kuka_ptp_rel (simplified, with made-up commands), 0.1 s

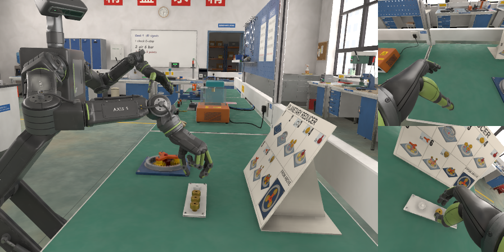R joints 33 68 -34 95 52 -61 40, 519 -447 78, 2 5 -100, 96 -29 0, 28, tips 16 28 123, 23 71 125, 6 71 125, -10 41 64, -21 40 58. L joints 22 69 0 127 74 -73 62, 438 272 254, 12 -53 -84, -98 -22 -1, 96, tips 15 12 123, 21 -106 124, 4 -106 125, -13 -107 122, -28 -104 102. Torso joints 403. Base. Camera 399 -1332 399, 11 97 -20, 99 -11 2

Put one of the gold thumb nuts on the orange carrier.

R: PTP_REL {A1 0.04, A2 0.05, A3 -0.02, A4 -0.90, A5 -0.10, A6 0.53, A7 -0.98}
R: GRIP(30.5)
R: SET_thumb({thumb_x -0.6, thumb_y -10.0, thumb_z 0.8})
R: SET_index({index_x 0.0, index_y 3.8, index_z 0.2})
R: SET_middle({middle_x 0.0, middle_y 3.7, middle_z -0.1})
R: SET_ring({ring_x 0.0, ring_y 0.5, ring_z 3.0})
R: SET_little({little_x -0.3, little_y 0.5, little_z 1.1})
